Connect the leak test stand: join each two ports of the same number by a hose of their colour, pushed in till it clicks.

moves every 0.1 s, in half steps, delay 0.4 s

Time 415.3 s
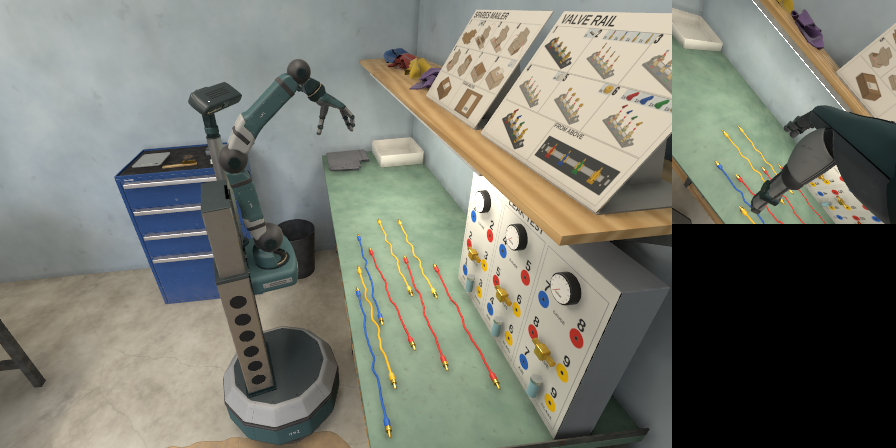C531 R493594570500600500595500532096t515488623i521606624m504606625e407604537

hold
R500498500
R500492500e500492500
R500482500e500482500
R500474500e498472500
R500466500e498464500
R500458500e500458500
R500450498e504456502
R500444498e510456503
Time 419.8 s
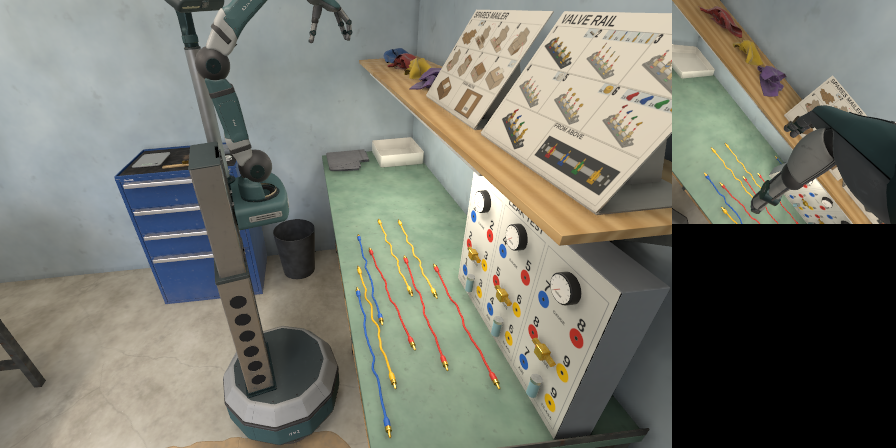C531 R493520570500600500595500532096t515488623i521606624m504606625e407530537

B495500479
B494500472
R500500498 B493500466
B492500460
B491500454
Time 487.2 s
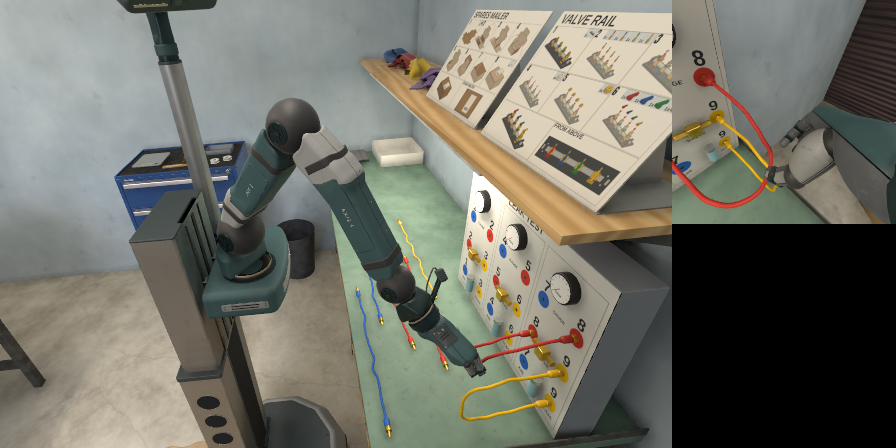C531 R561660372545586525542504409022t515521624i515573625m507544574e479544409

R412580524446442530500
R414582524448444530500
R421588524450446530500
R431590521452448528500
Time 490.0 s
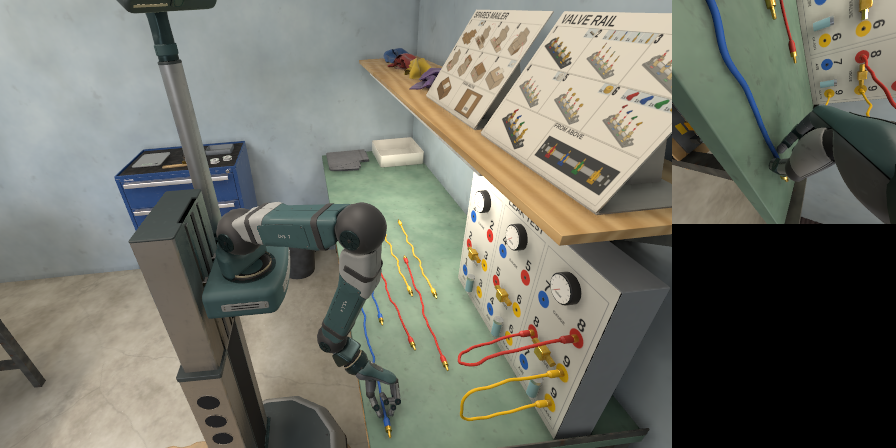C531 R520721383508582444599499514003t515534624i515561626m507544574e508590394

R496510502482490495500t500505500i501492499
Rt500504499
Rt501509497i502489497m500500499
Rt501513496i503484495m500500497
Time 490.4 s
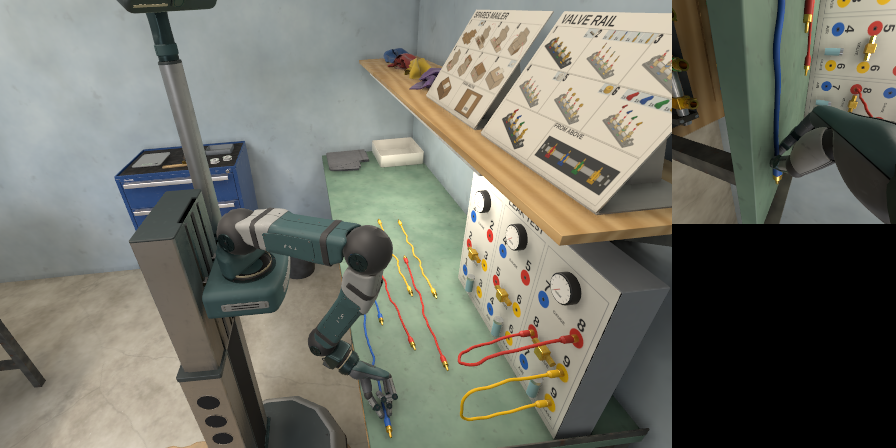C531 R519721383523565428596499529000t515537625i516557627m507544574e511603394

Rt501514495i503483494
Rm500500497
R500504500t501516495i503483494m500500497
R502494500t503526490i505473488m500500497
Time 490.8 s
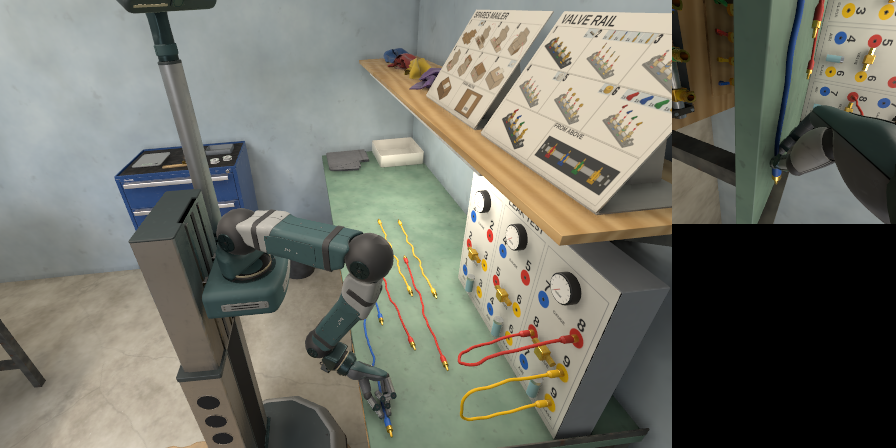C531 R519721383527558423594500533000t515537625i516556627m507544574e511608394

R502478500t505537481i508461478m500500497
R514454505495490508500t505539479i508459476m500500497
R529434514485478519500t504533484i507465482m500500497
R550440524476466526500t502525489i505472487m500500497
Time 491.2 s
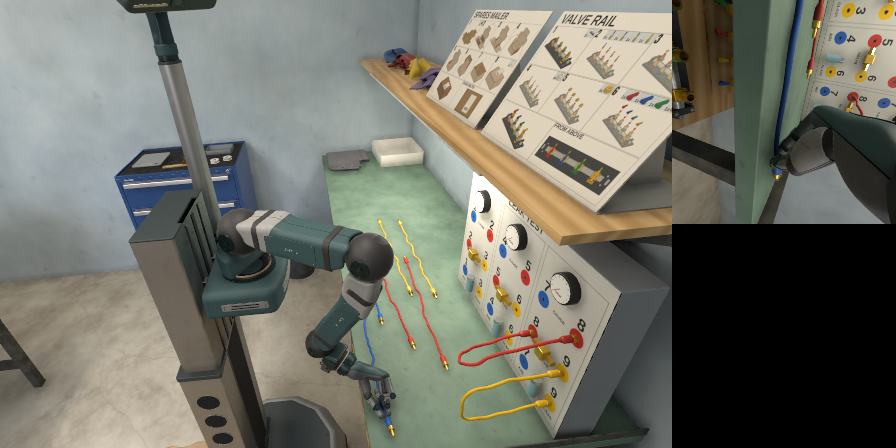C531 R519721383527558423594500533000t515537625i517555627m507544570e511608394

R567460533468456530500t502522491i504476490m500500497
R579482538464450535500t503526489i506472487m500500497
R585494540464448535500t503530487i506468485m500501498
R585500542464448533500t504533484i507465482
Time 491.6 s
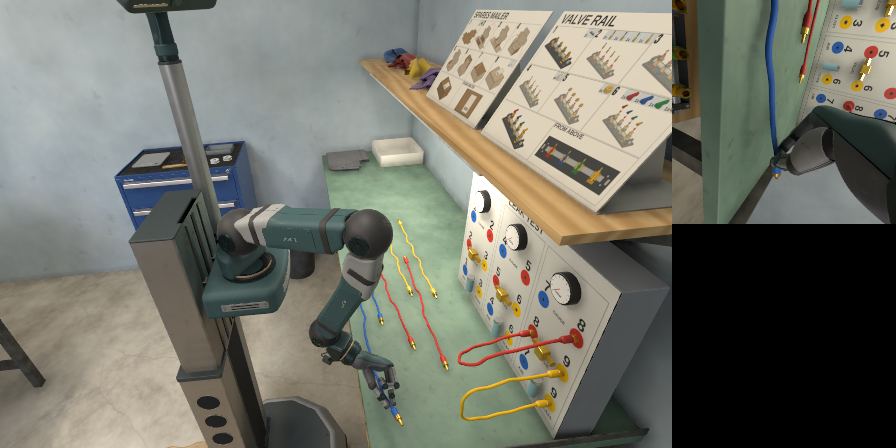C531 R523711385530556422590510542000t515538625i516555627m507544566e511596397

R587502544464446531500t504537481i508462478
R587502544464446531500t505540478i509459475
R589502544464446529500
R591500540464446529500t505540478
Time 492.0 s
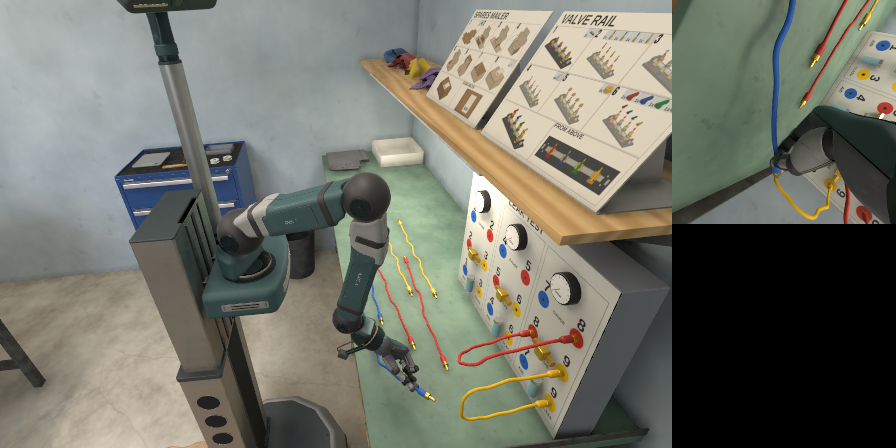C531 R538706391543546422569539561000t515538625i516555627m507544563e511581409

R595500537464444529500
R600500525466446527500
R603500513468450526500i509458475
R596502499477464520500
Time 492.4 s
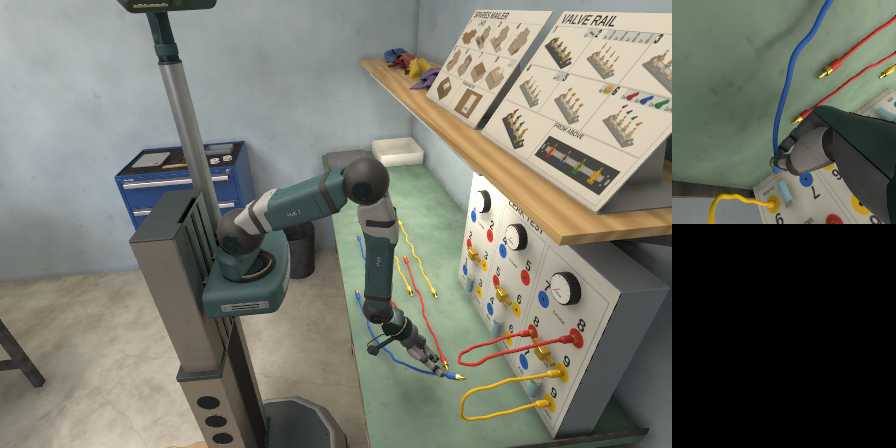C531 R559706401565537434527570566000t515538625i516555627m507545563e512577418

R580502490
R557502488
R535502491500500500500i509459475
R518500495t504533484i507465482
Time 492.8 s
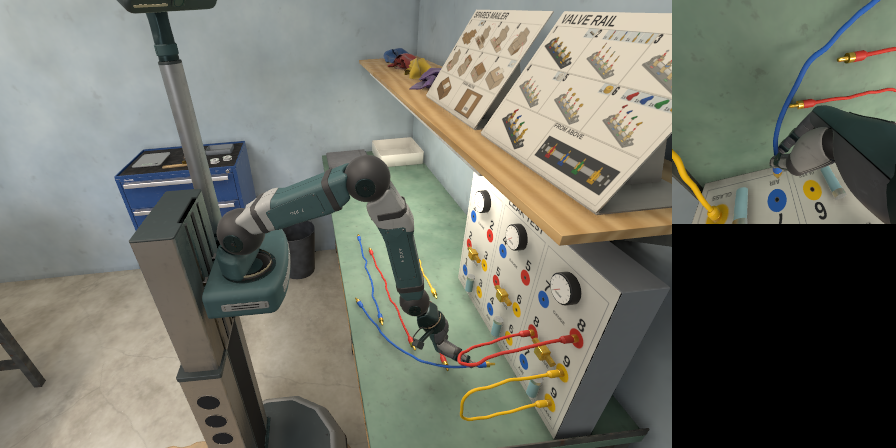C531 R580706405579537452490586550000t515538625i516555627m507545563e513578423

R506502498t502526489i505472487m500501499
Rt502521492i504477491
hold
hold
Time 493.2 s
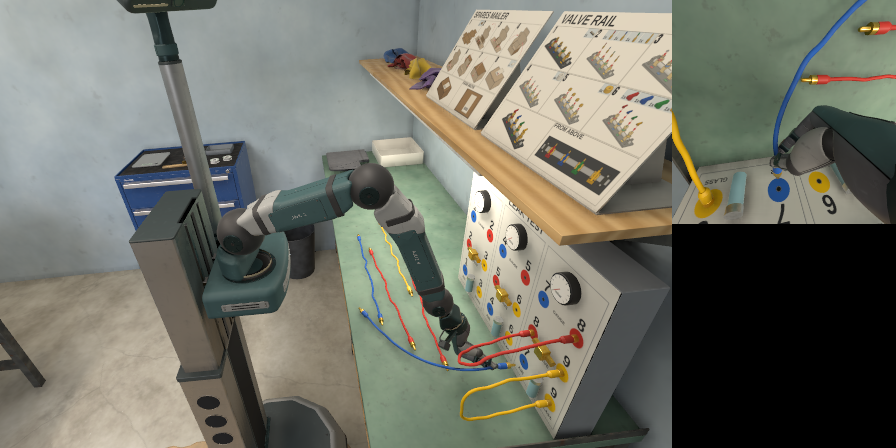C531 R591706403580538454486587548000t515538625i516555627m507545563e514582422

Rm500499501
hold
hold
hold
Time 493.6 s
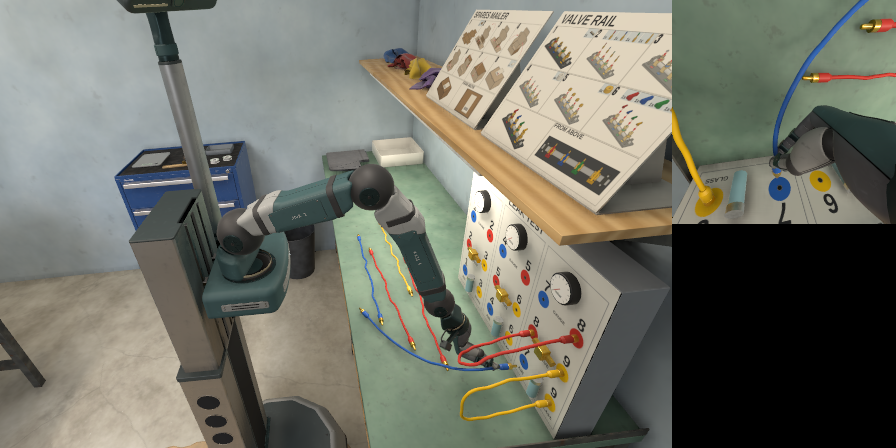C531 R591706403580538454486587548000t516537625i517554626m507546562e515582422

hold
hold
hold
hold
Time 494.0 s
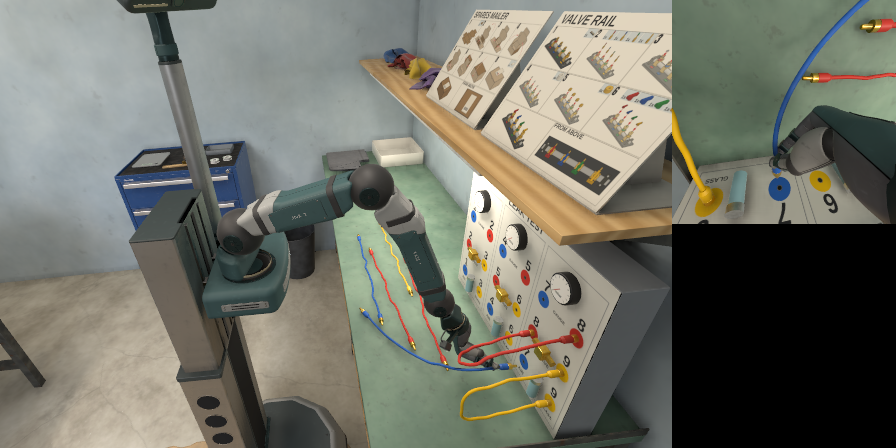C531 R591706403580538454487587548000t516537625i517554626m507545563e515582422

hold
hold
hold
R504500502500500498500
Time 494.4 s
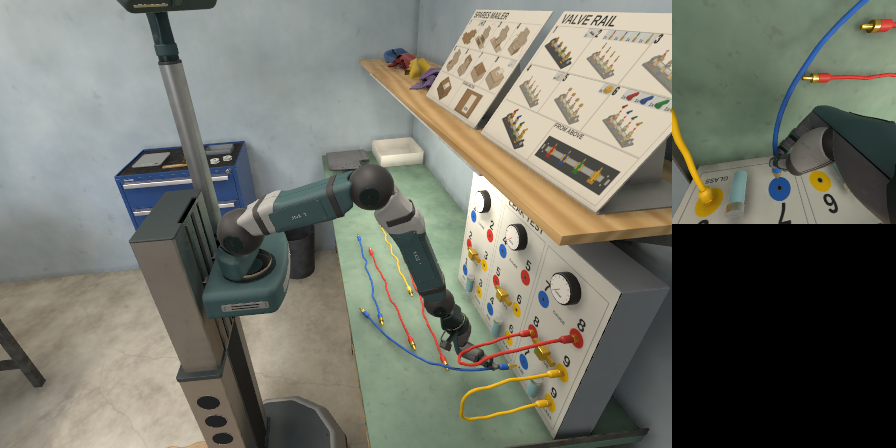C531 R591706403580538454487587548000t516537625i517554626m507545563e515582422

R508498503500500494500
R510498505499500492500
R512500505499500490500
R512500503
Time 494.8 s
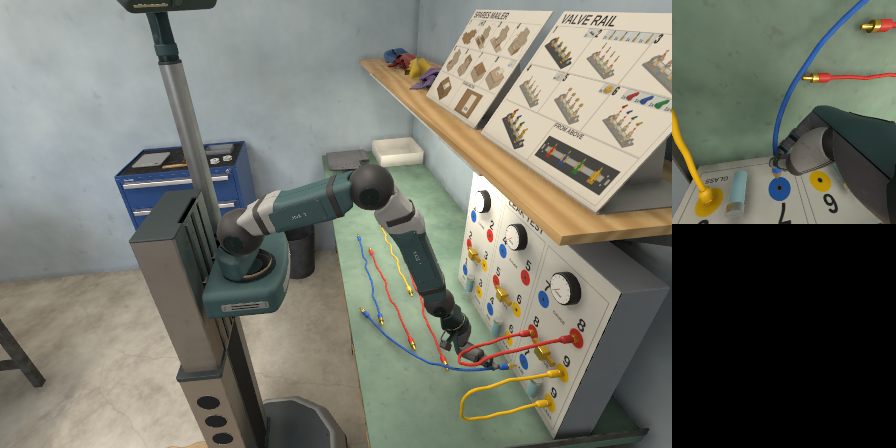C531 R591706403580538454487587548000t516537625i517554626m507545563e515582422

R508500501
hold
hold
R502502500
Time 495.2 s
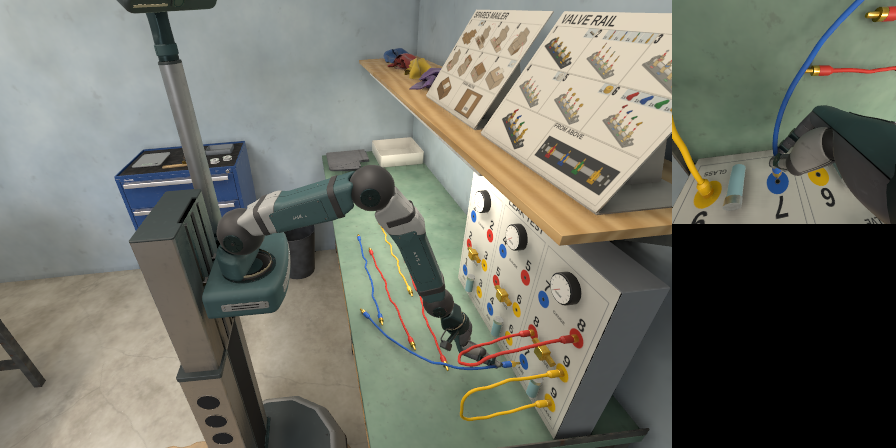C531 R594705404582533454492588548000t516537625i517554626m507545563e515583423

hold
R500502500
hold
hold
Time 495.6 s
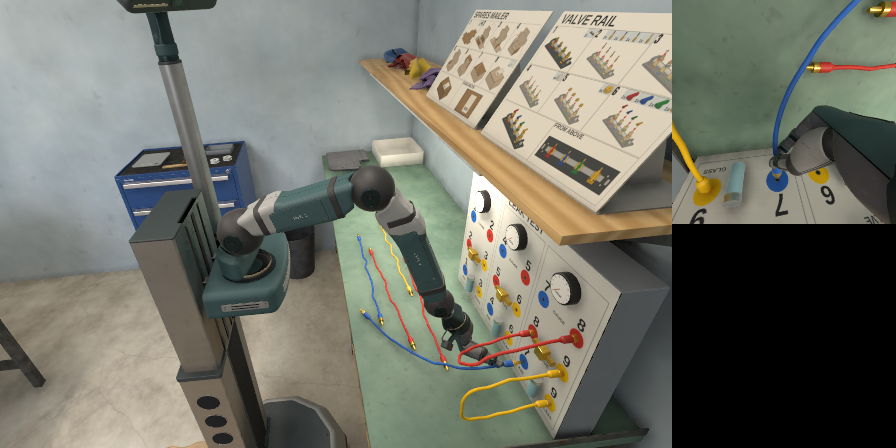C531 R594705404582533454492588548000t516537625i517554626m507545563e515583423

hold
hold
hold
hold
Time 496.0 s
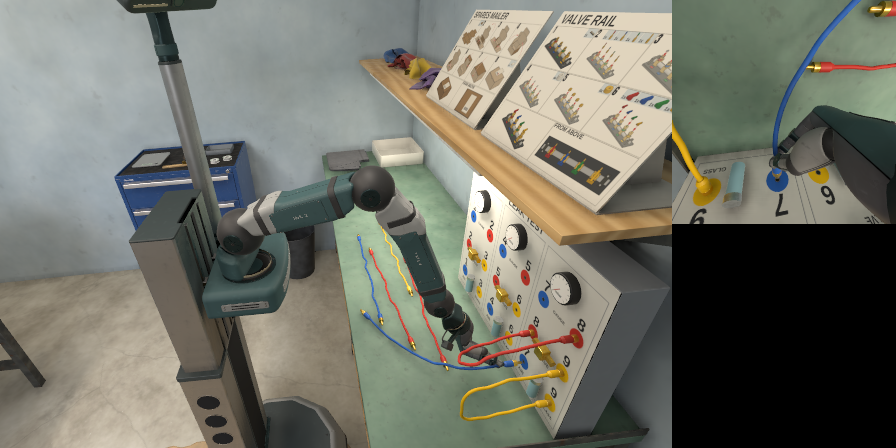C531 R595705404582533454492588548000t516537625i517554626m507545563e515584423

hold
hold
hold
hold
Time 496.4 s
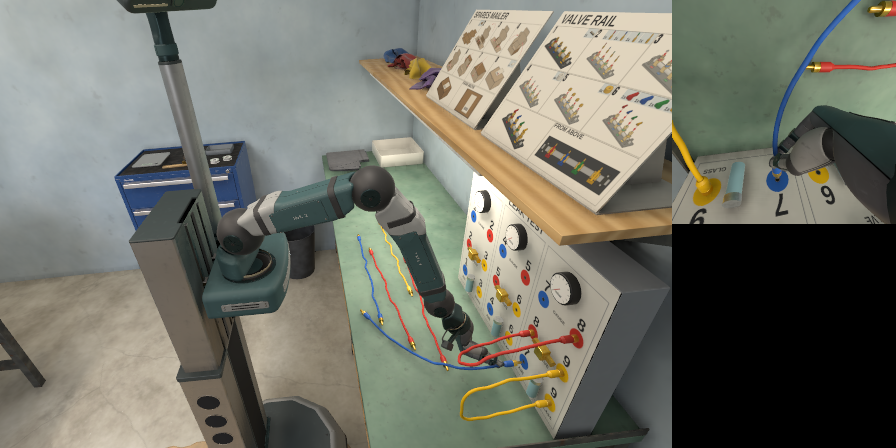C531 R595705404582533454492588548000t516537625i517554626m507545563e515583423

hold
hold
hold
hold
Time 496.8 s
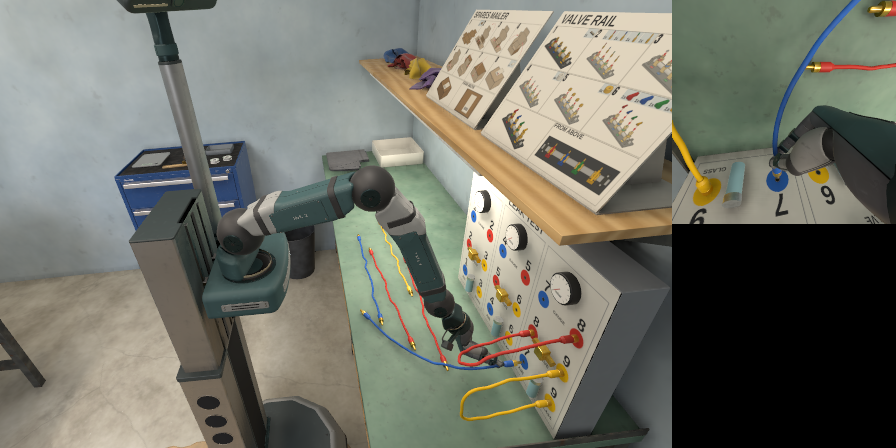C531 R595705404582533454492588548000t516537625i517554626m507545563e515583423

hold
hold
hold
hold
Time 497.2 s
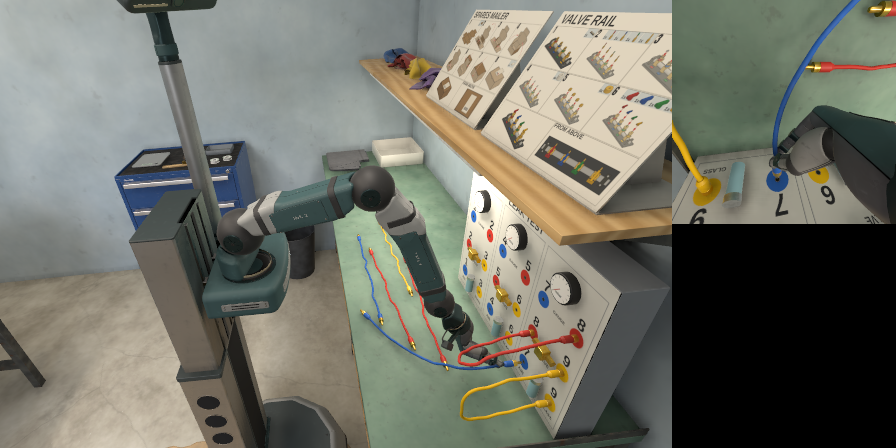C531 R595705404582533454492588548000t516537625i517554626m507545563e515584423

hold
hold
R502502500
R506502502
